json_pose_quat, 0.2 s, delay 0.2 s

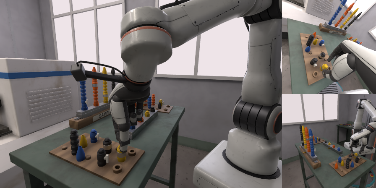R 304 405 893, 0 0 -100, 93 -37 0, 23, tips 22 36 177, 21 98 178, 9 61 105, -14 58 94, -30 56 85. Base. Camera -11 609 1108, 73 -65 -20, -66 -75 1
{"arm": {"position": [0.304, 0.405, 0.893], "rotation": [0.001, -0.828, -0.561, 0.002], "gripper": 0.023, "thumb": [0.022, 0.036, 0.177], "index": [0.021, 0.098, 0.178], "middle": [0.009, 0.061, 0.105], "ring": [-0.014, 0.058, 0.094], "little": [-0.030, 0.056, 0.085]}, "base": [0.000, 0.000, 0.000]}

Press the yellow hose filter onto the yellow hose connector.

{"arm": {"position": [0.304, 0.405, 0.868], "rotation": [0.002, -0.828, -0.561, 0.001], "gripper": 0.015, "thumb": [0.022, 0.040, 0.177], "index": [0.021, 0.090, 0.178], "middle": [0.009, 0.061, 0.106], "little": [-0.030, 0.056, 0.084]}}
